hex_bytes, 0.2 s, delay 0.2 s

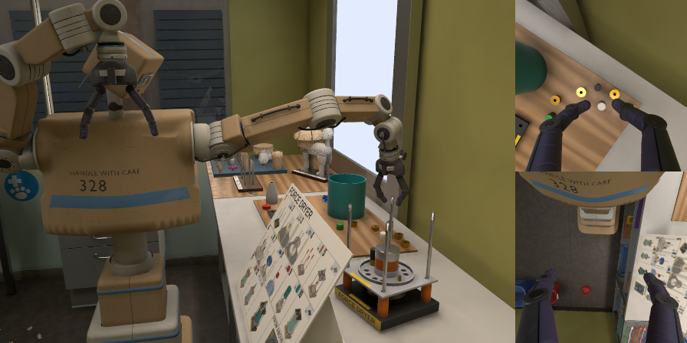R -301 151 933, 0 100 0, 99 0 17, 126, tips 0 -74 146, 0 74 147. L 414 447 1310, 14 98 15, 70 1 -71, 31, tips 0 24 146, 0 -23 146. Base. Camera 576, 0 26 97, 100 2 0

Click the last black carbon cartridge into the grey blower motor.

7F47FC8028008008000008008008008008008007FC7FE86B7F47FF81DC04800800800800800800800800800
